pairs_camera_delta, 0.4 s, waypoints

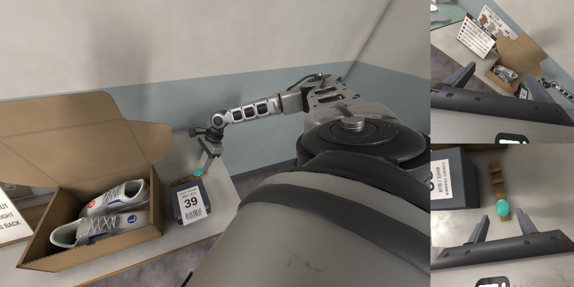R -56 80 609, -37 80 47, -49 -60 63, 58. L -360 161 -78, -41 -19 89, 75 -63 21, 110. Base. Head -48 44. Camera 551, 0 -73 -69

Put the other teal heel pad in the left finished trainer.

R: position x=-18 y=+41 z=+24 rotation rx=+0.0 ry=-0.4 rz=-0.4 grip=-3 | L: position x=+0 y=+0 z=+0 | base forward=+0 left=+0 turn_left=+0.0 | head pan=+0.1 tilt=+0.0
